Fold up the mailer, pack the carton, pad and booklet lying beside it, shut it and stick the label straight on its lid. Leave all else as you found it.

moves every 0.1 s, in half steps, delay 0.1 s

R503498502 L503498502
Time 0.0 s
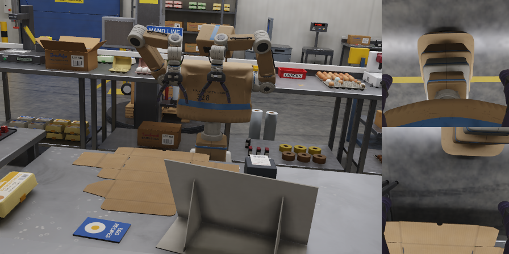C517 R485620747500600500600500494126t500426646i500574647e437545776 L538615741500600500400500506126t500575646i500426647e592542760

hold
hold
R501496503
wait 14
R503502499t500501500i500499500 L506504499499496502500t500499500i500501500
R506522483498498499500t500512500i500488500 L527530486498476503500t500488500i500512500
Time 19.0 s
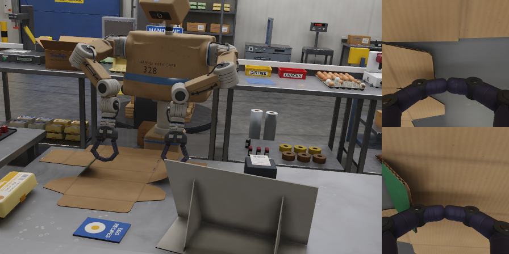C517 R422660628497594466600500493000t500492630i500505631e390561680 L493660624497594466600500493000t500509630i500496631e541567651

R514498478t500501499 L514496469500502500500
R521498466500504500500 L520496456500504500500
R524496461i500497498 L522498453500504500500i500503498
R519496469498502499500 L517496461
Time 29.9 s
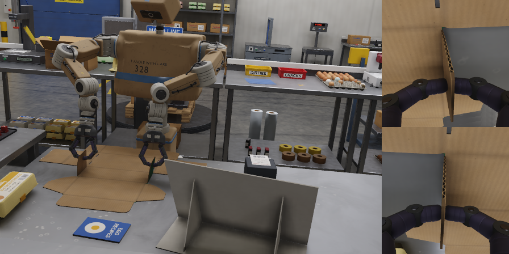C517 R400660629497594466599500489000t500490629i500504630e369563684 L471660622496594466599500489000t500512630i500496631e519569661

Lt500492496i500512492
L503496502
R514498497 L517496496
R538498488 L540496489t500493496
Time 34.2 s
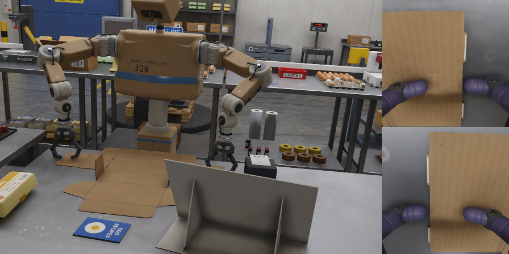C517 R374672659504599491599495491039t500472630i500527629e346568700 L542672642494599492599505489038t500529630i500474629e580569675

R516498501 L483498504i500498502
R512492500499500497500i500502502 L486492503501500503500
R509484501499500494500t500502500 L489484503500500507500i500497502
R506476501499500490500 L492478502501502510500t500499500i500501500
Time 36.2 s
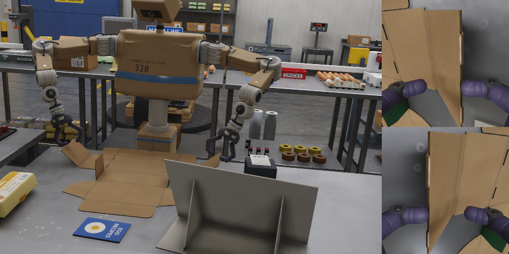C517 R383653658545588486589454495034t500478623i500528630e335563713 L535654643453588497587547487032t500521622i500472631e592564686

R555480503498498468500t500501507e498510503 L449476511506504529500t500500507
R536488506t500494509 L464484509503500518500t500506509
R517494503498500492500t500490509 Lt500509507
Rt500488508 Lt500509505
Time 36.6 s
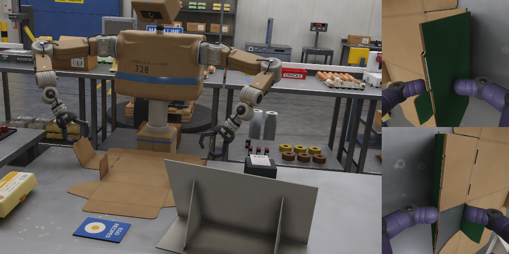C517 R391649658559579487580440497028t500484626i500528630e334564714 L526650644439579500578561487029t500518628i500472631e593566687

Rt500486508 Lt500509504
Rt500486508 Lt500507502
Rt500487506 Lt500505500
hold
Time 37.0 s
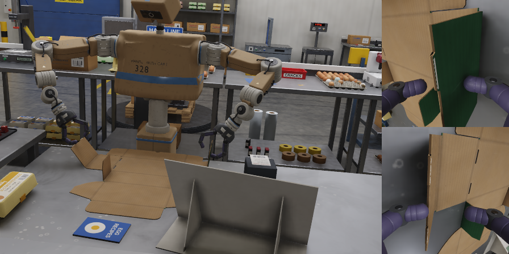C517 R391649658560579486579439497038t500473631i500528630e334564715 L526650644438579499578561487040t500529633i500472631e593566687

hold
Rt500499501 Lt500499499
Rt500501500 Lt500498499
Rt500503499
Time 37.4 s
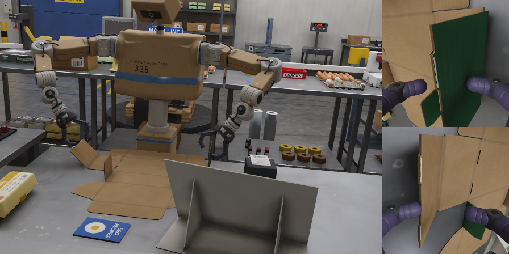C517 R391649658560579486579439497047t500465634i500528630e334564715 L526650644438579500578561487043t500532632i500472631e593566687

Rt500504498 Lt500497499
Rt500504498 Lt500497499
Rt500504498 Lt500497499
Lt500497499
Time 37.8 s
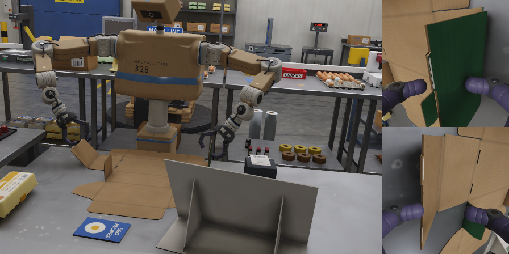C517 R392649658560579486579439497043t500469631i500528630e334565715 L526650644438579500578561487041t500530631i500472631e593566687

Rt500502499
hold
Lt500501500
L501498503
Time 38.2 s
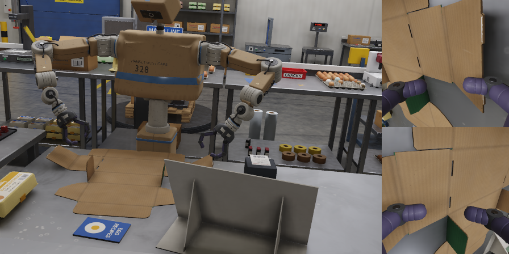C517 R392649658561578486579439497041t500471630i500528630e334565715 L526650644438579500578561487038t500527630i500472631e593566687

hold
R482498498501498506500 L504500505500498496500
R448502489501496514500 L514502508498494485500
R420504481502496520500 L523506509497490475500
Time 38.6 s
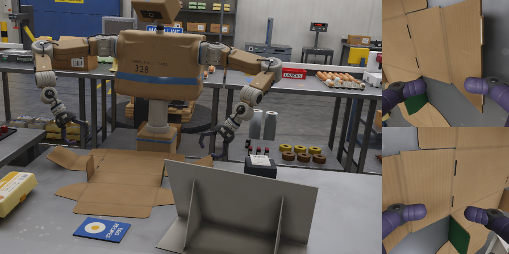C517 R389650658559580487581441498040t500471630i500528630e334564714 L527650644440580499580559488040t500529630i500472631e594566687

R408504478501496524500 L526510511498490473500e499486497
R414508480503494523500 L523520509497492477500
R422516482502496520500 L515536507498494485500
R445530487501498514500 L504544505500496496500
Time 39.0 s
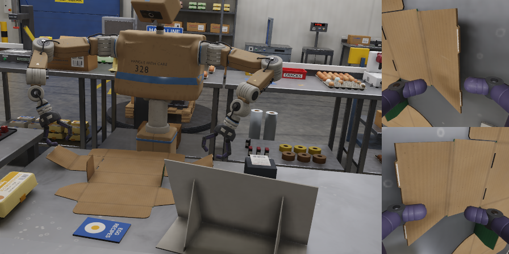C517 R370652653546588490589454500040t500471630i500528630e337561710 L532654646455589494589544492040t500529630i500472631e594564688

R471548494500498504500 L493542503501498503500
R498550499499498497500 L483528504500500507500
R521536504499498490500 L476508504499502509500
R533516504497500489500 L474496505499500509500
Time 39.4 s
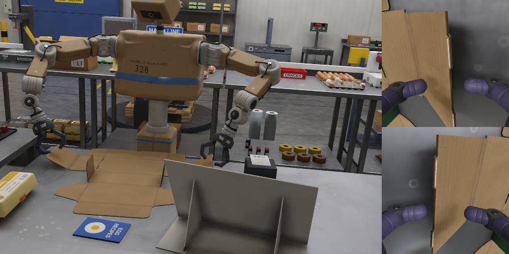C517 R366662651545589491589455501040t500471630i500528630e341566705 L530662646454588494588546493040t500529630i500472631e592568686

R529500502498500492500 L475494503500500507500
R522494502 L482494503
R512494500 L492496502
L496496502499500502500
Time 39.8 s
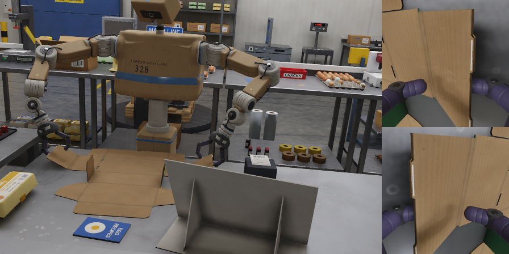C517 R371663651549587491587451502040t500471630i500528630e341568705 L525661646450586494587550493040t500529630i500472631e591569685

hold
hold
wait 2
R502498501 L502500501
R503498502
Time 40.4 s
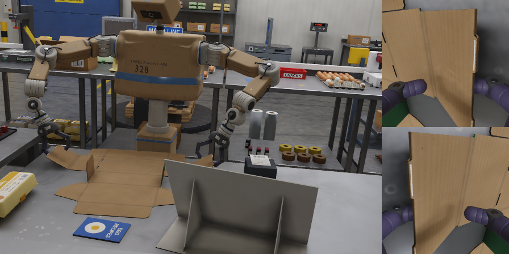C517 R371662651549587491587451502040t500471630i500528630e341568705 L525661646449586494586550493040t500529630i500472631e591569685

hold
hold
R505486503499500497500 L496488502
R511474502500500496500 L491480504500500504500
